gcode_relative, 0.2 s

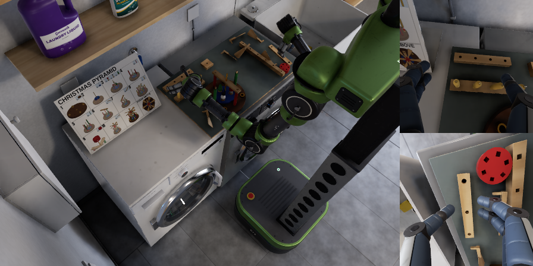R 483 -366 917, 0 0 -100, 14 99 0, 38, tips 0 -29 146, 12 27 147, -12 26 147. L 670 229 974, 71 0 -71, 0 -100 0, 120, tips 0 69 146, 12 -68 147, -12 -68 146. Base. Camera -123 863 2198, 37 -36 -86, -68 -73 1

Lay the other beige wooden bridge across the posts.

T1 G91 G1 X0.2 Y-0.9 Z-7.0
T2 G91 G1 X0.0 Y0.0 Z0.0 A0.0 B0.0 C0.0 S120.0
